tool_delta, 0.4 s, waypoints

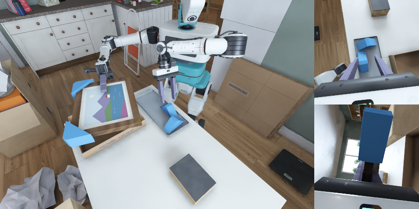R -243 422 514, 27 -1 -96, 0 100 -1, 20. L 42 554 610, 9 92 -38, -84 -14 -52, 63. Base. Camera 675, -2 70 72, 100 3 0

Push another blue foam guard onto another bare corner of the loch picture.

R504495498503499500480 L477485521519508501500 B500500500
